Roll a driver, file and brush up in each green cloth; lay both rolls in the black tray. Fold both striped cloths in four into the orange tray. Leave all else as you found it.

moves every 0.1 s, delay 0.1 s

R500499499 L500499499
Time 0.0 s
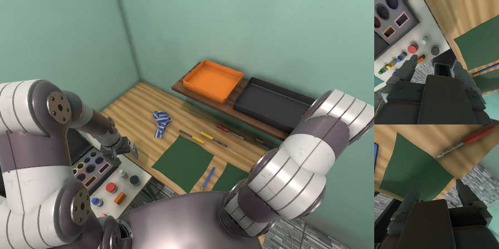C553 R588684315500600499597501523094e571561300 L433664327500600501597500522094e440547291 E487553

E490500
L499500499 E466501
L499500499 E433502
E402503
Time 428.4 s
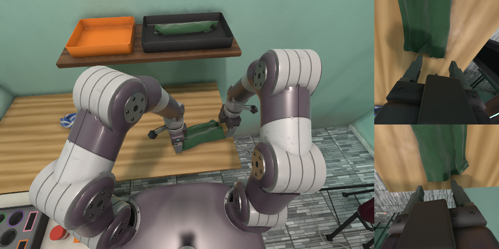C556 R546663352500600500476500597070e545550310 L489663334500600500528500404070e470550296 E494556

R492510496500496500500 L501510500500499500500
R487519495500494500500 L502519501500497500500
R490519497500496500500 L502519501
R496515499 L500515500
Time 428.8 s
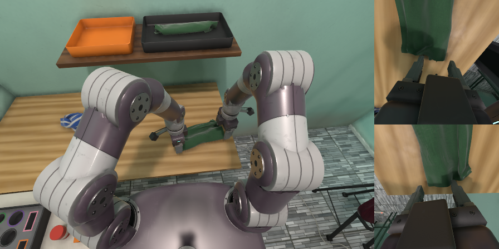C556 R542669351500600500470500595070e543554314 L490669334500600499530499405063e473554300 E494556

R499512499 L500513499
R500511498 L500511499
R500507499 L499506499
L499502499
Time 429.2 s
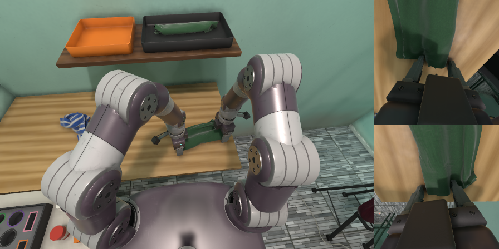C556 R542675351500600500470500595070e543557317 L490674334500600500530500405063e474557302 E494556

hold
hold
hold
R499500499500500500489 L500500499500500500491
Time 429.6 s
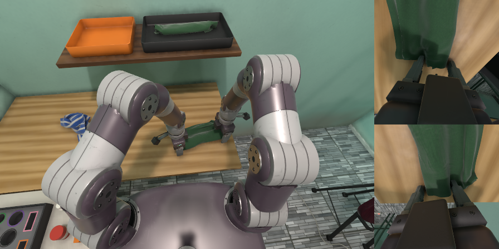C556 R542675351500600500470500595070e543557317 L490674335500600500530500405063e474557303 E494556

hold
hold
L499500499
R500500499500500500490 L499500499500500500491
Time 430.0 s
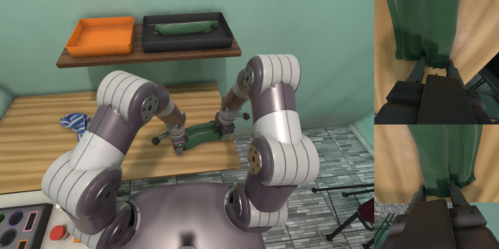C556 R542675351500600501470499595059e543557317 L490674335500600500530500405054e474557302 E494556

hold
hold
hold
R500499498499500500490 L500500499499500500490
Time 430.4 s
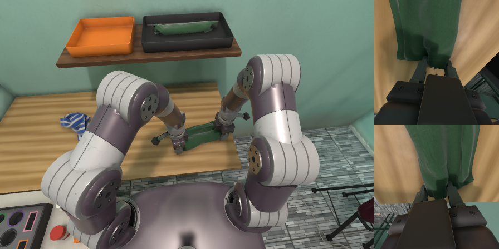C556 R542675351500600501470499595049e543557317 L490674334500600501530501405045e474557302 E494556

hold
hold
hold
R500500499500500500490 L500500499500500500490
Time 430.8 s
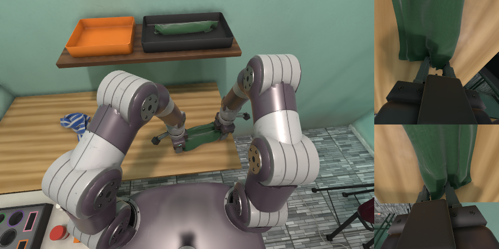C556 R542675351500600500470500595039e543556317 L490674334500600500530500405035e474557302 E494556

L500500499500500500490
hold
hold
R499500499500499499490 L500500499500500500490
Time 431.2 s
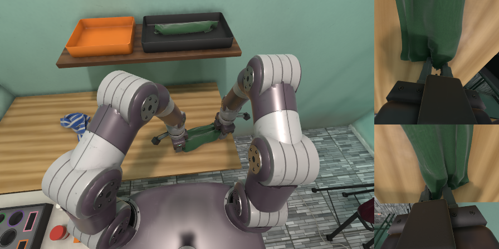C556 R542675351500600500470500595030e543556317 L490674334500600500530500405025e474557302 E494556

L500500499500500500490
R500500499500500500500
R500500499
R499500499500500500490 L499500500500500500493
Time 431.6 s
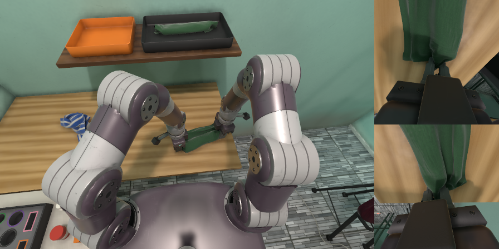C556 R542675351500600500469500595020e543556317 L490674334500600500530500405016e474557302 E494556

hold
L500500499
hold
R500500499500501500494 L500500499500500500495
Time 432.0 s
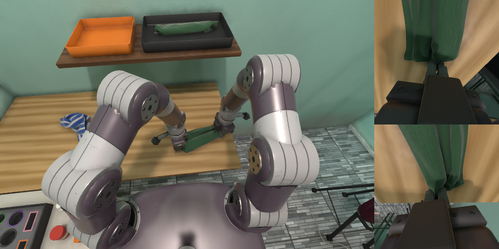C556 R542675351500600501469500595011e543556317 L490674334500600500530500405009e474557302 E494556

R500500499500501500494 L500500499500500500495
hold
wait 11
R499497499 L500497500
R499494499 L500494500
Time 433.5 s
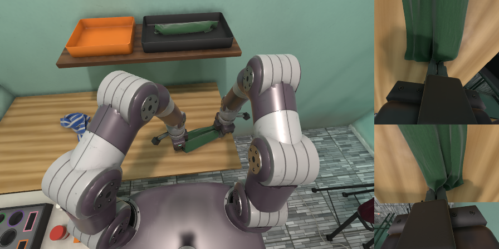C556 R542675351500600500470500595007e543556316 L490674334500600500531500405007e474557302 E494556

R500491499500500500500 L500491500
R499488499 L500488499
R499487499 L500488499
R499488499 L500488499
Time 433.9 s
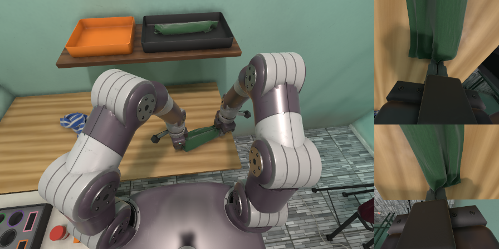C556 R542670351500600500469500595007e543553314 L490670334500600500530500405007e473554300 E494556

R499488499 L500488499
R499488499 L500488500
R499488499 L501488500
R499489499 L501489499
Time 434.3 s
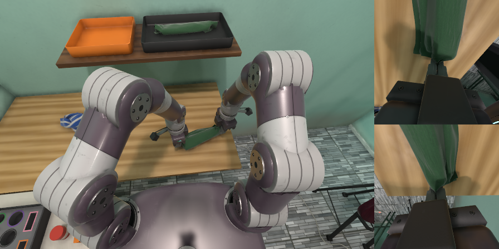C556 R542665351500600500470500595007e543550311 L490665334500600500530500405007e472551297 E494556

R499493499
hold
L500499500
hold
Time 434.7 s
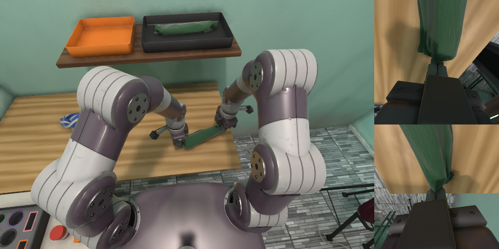C556 R542664351500600500470500595007e543550310 L490663334500600500530500405007e471551297 E494556

hold
hold
hold
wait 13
R496495499500502500500 L496495503500502500500
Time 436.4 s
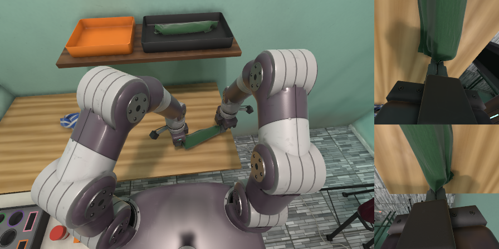C556 R542664351500600500470500595007e543550310 L490663334500600500530500405007e471551297 E494556

R493490499500504500500 L491490508500504500500
R491488499500505500500 L490488509500505499500
R491488499500505501500 L490489509500506499500
R491489499500505501500 L490489509500506500500
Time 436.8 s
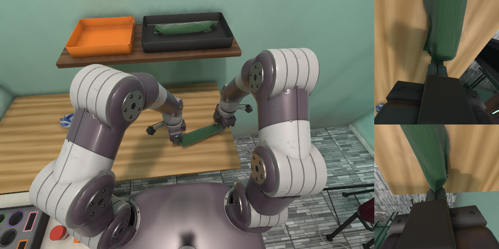C556 R539660351501600500475500597007e542547307 L487660338500600500525500403007e468549297 E494556

R491489499500506500500 L491489509500505500500
R492489499500506500500 L491489509500505500500
R491489499500505501500 L491489509501505500500
R492489499500504501500 L492489508501505500500
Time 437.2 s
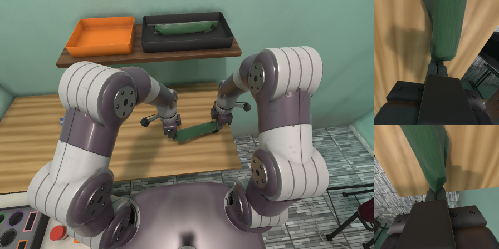C556 R536656351501600500483500599007e540545305 L482655342500600500517500401006e465548296 E494556

R493491499500504500500 L493490508500505500500
R494494499500503500500 L495493505
R496496499500502501500 L498497503500502500500
R498497499 L500498501
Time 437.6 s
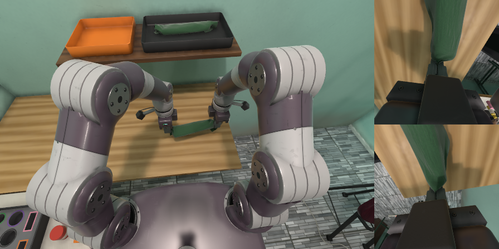C556 R533653351501600500488500599007e540544303 L479652345499600500512500401006e464547297 E494556

hold
L500499499
hold
hold
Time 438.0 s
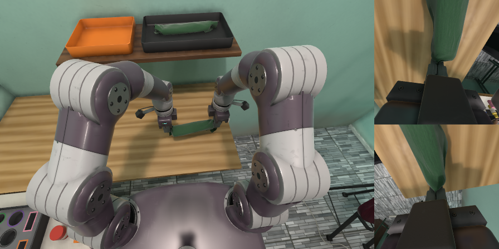C556 R533652351500600500489500599006e540544303 L479652345499600500511500401006e464547297 E494556

hold
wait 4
R499497500e500497502 L500498499
R499494500 L500494499
R500491499e500491502 L501491499
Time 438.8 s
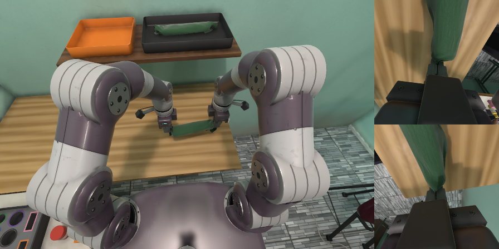C556 R533652351500600500489500599006e540544303 L479652345499600500511500401006e464547297 E494556

R500488499e500487502 L501488499
R499485500e500485502 L500485499
R499482499 L500483499e499485499
R499478499e500479500 L500479500e499481499
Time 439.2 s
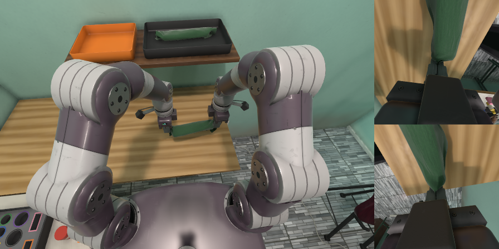C556 R533652351500600500489500599006e540544303 L479652345499600500511500401006e464547296 E494556

R500475499e500475502 L500476499e500477500
R500474499e500475501 L501473499e500475500
R500472499e500475498 L501471499e499475499
R499471500e500476498 L500472499e499475498
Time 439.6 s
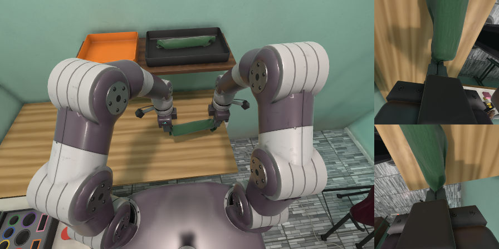C556 R533651351500600500489500599006e540543303 L479650345499600500511500401006e464546296 E494556

R499474499e500477499 L500475499e499477499
R499477499e500478500 L500478499e500478501
R499477499e500478500 L500477500e500478501
R500477499e500478500 L500476500e500478500
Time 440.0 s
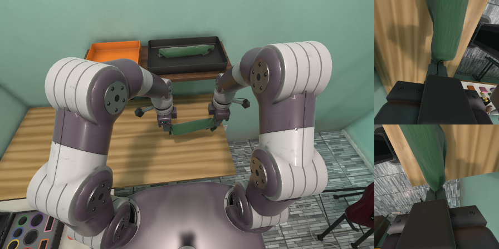C556 R533650351500600500489500599006e540542302 L479649345499600500511500401006e464546296 E494556

R500479499e500479501 L501478499e500479501
R499479499e500479501 L501479498e500479501
R499477499e500478500 L500478499e500479500
R499476499e500478500 L500477500e499478500
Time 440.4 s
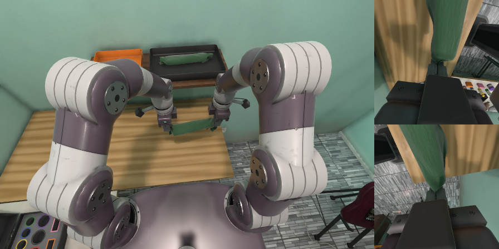C556 R533650351500600500489500599006e540542302 L479649345499600500511500401006e464546296 E494556

R499478499e500479501 L500478499e500479501
R499478499e500479500 L500478499e500479500
R500478499e500479500 L500478499e500479500
R500477498e500479500 L500478499e500479500
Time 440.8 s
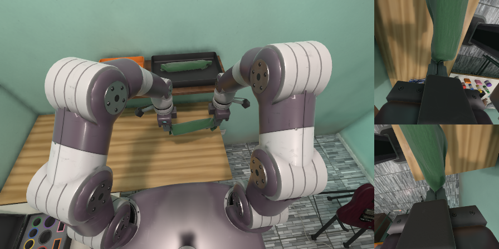C556 R533650351500600500489500599006e540542302 L479649345499600500511500401006e464545296 E494556

R499478498e500479501 L500479499e500479501
R499478499e499479501 L500478499e500479501
R499477499e500479501 L500477499e500478500
R499478499e500479501 L500478499e500479500
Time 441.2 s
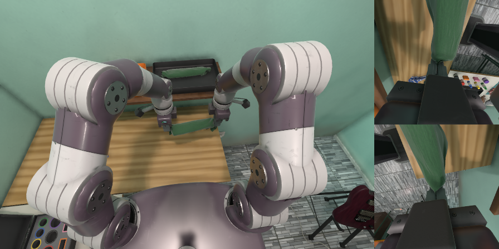C556 R533650351500600500489500599006e540542302 L479649345499600500511500401006e464546296 E494556

R500479499e500479501 L500478499e500479500
R500478499e500479500 L501477499e500479500
R499477499e500479500 L500478499e500479500
R499478499e500479500 L500479499e500479501
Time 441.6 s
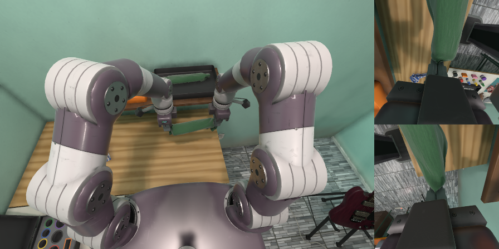C556 R533650351500600500489500599006e540542302 L479649345499600500511500401006e464546296 E494556

R499479498e500479501 L500479499e500479501
R499477499e500479500 L500477499e500478500
R499477499e500479500 L500477499e499478500
R499478498e500479500 L500478498e500479500
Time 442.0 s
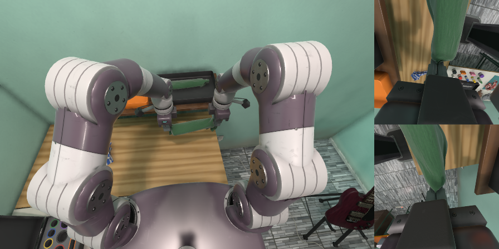C556 R533650351500600500489500599006e540542302 L479649345499600500511500401006e464546296 E494556

R500479498e500479501 L500478499e500479500
R500477499e500479500 L500477499e500479500
R499478499e500479500 L500478499e500479500
R499478499e500480501 L500479498e500480501
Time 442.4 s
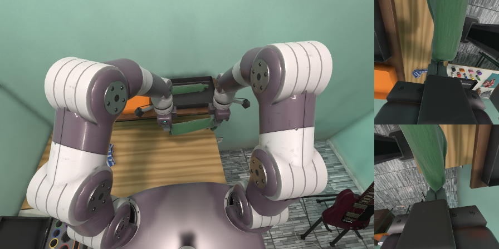C556 R533650351500600500489500599006e540542302 L479649345499600500511500401006e464545296 E494556

R499479499e500480501 L500480499e500480501
R499482499e499481502 L500482499e500481502
R499486498e499483504 L500485499e501482503
R500489498e499487503 L500488499e500487502
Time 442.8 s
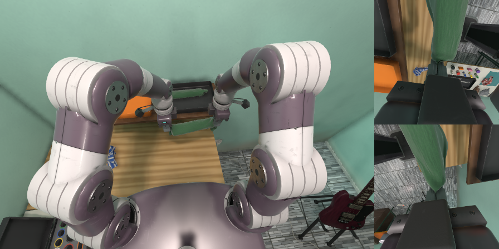C556 R533651351500600500489500599006e540543303 L479651345499600500511500401006e464546297 E494556

R500491499e500492501 L500492498e500492500
L500495498
hold
hold
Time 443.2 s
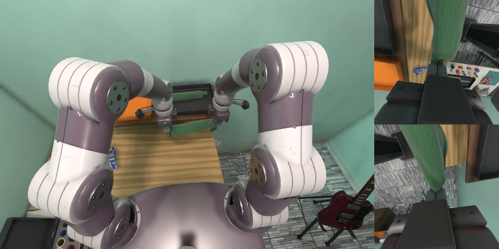C556 R533651351500600500489500599006e540543303 L479651345499600500511500401006e464546296 E494556

hold
hold
hold
R497496515504500500500 L499497515504500499500
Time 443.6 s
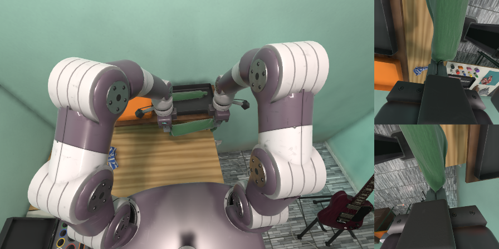C556 R533651351500600500489500599006e540543303 L479651345499600500511500401006e464546296 E494556

R496494531508500501500 L497495531508500500500
R495494537509500501500 L496494537509500500500
R495494537509500501500 L496494538509500500500
R496494536509500501500 L496495536509500501500
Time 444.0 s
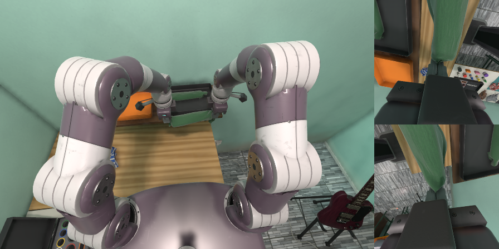C556 R531650366499599512489488599006e539545308 L478649360499599512511512401006e463549301 E494556

R496494534509500501500 L497495534510500501500
R496496531509500501500 L497496532509500501500
R496498530509500501500 L497499530508500501500
R496499529508500501500 L497500529508500500500
